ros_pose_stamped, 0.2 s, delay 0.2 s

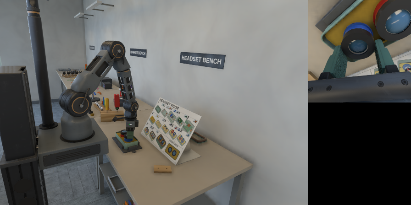R 376 82 81, 0 0 -100, 43 90 0, 53. Base. Camera -47 -870 610, 50 82 -29, 86 -51 5
pose: {position: {x: 0.3761, y: 0.0819, z: 0.0809}, orientation: {x: 0.220, y: 0.976, z: 0.000, w: 0.000}}
gripper: {position: 0.0528}
base: {forward: 0.0000, left: 0.0000, turn_left: 0.000}

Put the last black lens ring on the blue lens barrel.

pose: {position: {x: 0.3752, y: 0.0813, z: 0.0808}, orientation: {x: 0.254, y: 0.967, z: 0.000, w: 0.001}}
gripper: {position: 0.0464}
